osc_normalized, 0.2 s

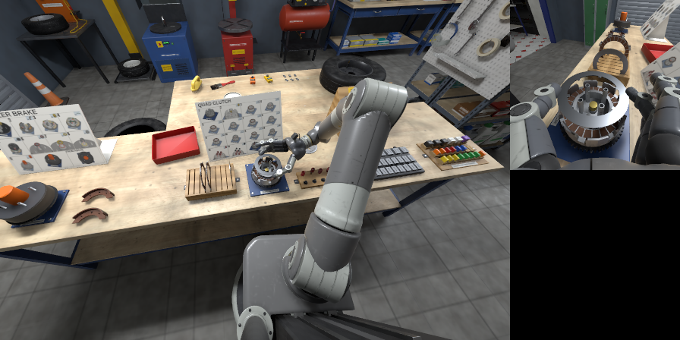R 493 68 118, -36 89 -30, 93 37 0, 113, tips 0 -72 176, 30 99 174, 0 65 178, -30 105 172. Camera 13 153 745, 58 -2 -82, -4 -100 0

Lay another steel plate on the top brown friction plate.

[-0.004, 0.002, -0.014, 0.000, 0.000, 0.000, -0.30, 0.000, 0.000, 0.000, 0.000, 0.000, 0.000, 0.000, 0.000, 0.000, 0.000, 0.000, 0.000]
